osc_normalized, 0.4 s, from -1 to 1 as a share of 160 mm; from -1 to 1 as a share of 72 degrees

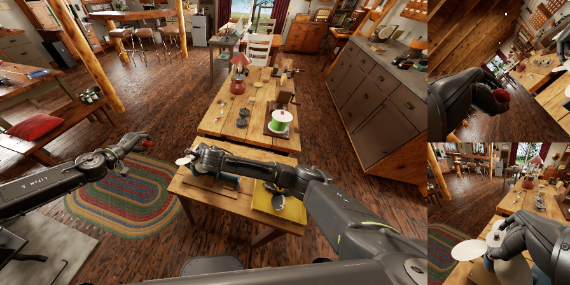R 533 43 200, 18 54 -82, 95 -32 0, 23, tips 14 14 104, 14 62 105, 5 38 53, -9 36 47, -18 35 42. L 556 233 272, 54 -29 -79, -70 37 -61, 25, tips 13 -20 104, 19 -57 105, 5 -57 105, -8 -36 47, -18 -35 43. Base. Camera 142 -13 715, 67 -5 -74, -8 -100 0

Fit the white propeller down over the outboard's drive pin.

[-0.003, 0.001, -0.055, 0.000, 0.000, 0.000, 0.80, 0.000, 0.000, 0.000, 0.000, 0.000, 0.000, 0.000, 0.000, 0.000, 0.000, 0.000, 0.000, 0.000, 0.000, 0.000, 0.000, 0.000, 0.000, 0.000, 0.000, 0.000, 0.75, 0.000, 0.000, 0.000, 0.000, 0.000, 0.000, 0.000, 0.000, 0.000, 0.000, 0.000, 0.000, 0.000, 0.000, 0.000, 0.000, 0.000, 0.000]
